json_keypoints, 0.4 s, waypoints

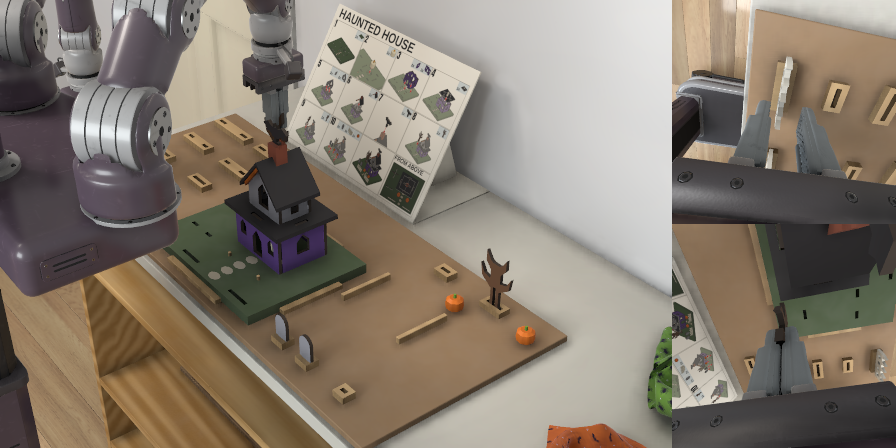R 478 116 222, 0 0 -100, -100 -1 0, 6. L 283 458 95, 0 0 -100, 100 1 0, 28. Base. Camera -433 -1339 1107, 49 69 -54, 81 -59 -2
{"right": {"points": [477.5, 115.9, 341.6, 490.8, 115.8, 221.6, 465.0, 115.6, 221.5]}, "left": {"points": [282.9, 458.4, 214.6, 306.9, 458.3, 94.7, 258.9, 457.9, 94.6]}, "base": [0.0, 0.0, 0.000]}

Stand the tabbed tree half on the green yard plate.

{"right": {"points": [447.8, 164.0, 266.8, 458.8, 164.5, 146.8, 438.8, 164.4, 146.7]}, "left": {"points": [283.0, 458.7, 214.6, 307.0, 458.5, 94.6, 259.0, 458.1, 94.6]}}
